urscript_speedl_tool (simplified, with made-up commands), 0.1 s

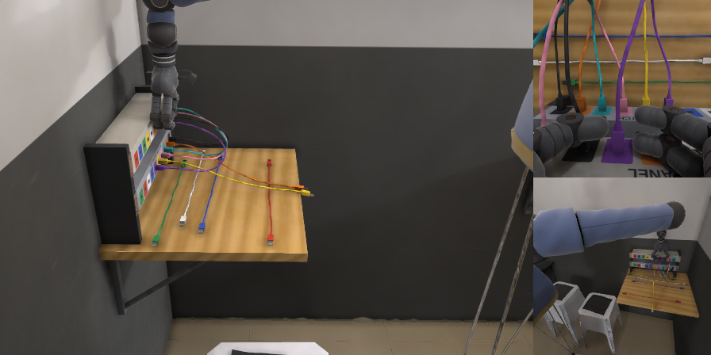R -279 497 1262, -4 100 7, -8 7 -99, 25, tips 0 -25 158, 15 22 160, -15 22 160. Base. Camera 1557, 0 47 88, 100 -1 0

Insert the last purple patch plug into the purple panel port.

speedl(in_tool([0.033, -0.005, -0.070, 0.02, -0.01, -0.07]), a=5)
rq_move(214)
set_thumb([0.000, 0.000, 0.000])
set_index([0.000, 0.000, 0.000])
set_middle([0.000, 0.000, 0.000])
set_base([-0.002, 0.000, -0.01])
